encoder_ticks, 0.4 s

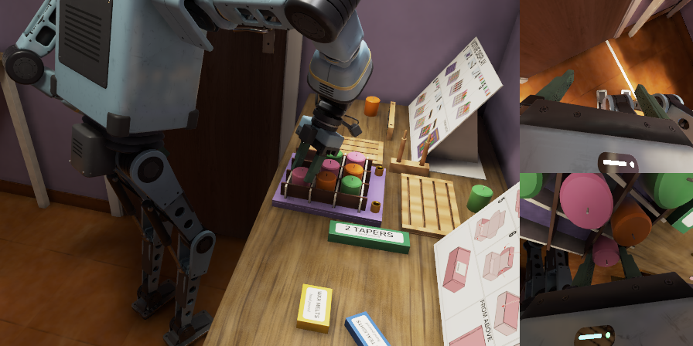R joints 51 108 -85 128 -92 62 35, 107 -481 875, -36 10 -93, -28 -96 0, 45. L joints -36 8 -10 109 0 -25 3, 138 196 638, 52 -16 -84, -18 -98 7, 110. Torso joints 491. Base. Camera -601 -1012 1447, 60 57 -55, 70 -71 3
2624,3276,1080,3500,997,2748,2443,45,1636,2139,1929,3287,2043,1759,2082,110,491,0,0,2048

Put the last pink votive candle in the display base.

2623,3278,1077,3502,992,2740,2444,55,1636,2139,1929,3287,2043,1759,2082,110,491,0,0,2048
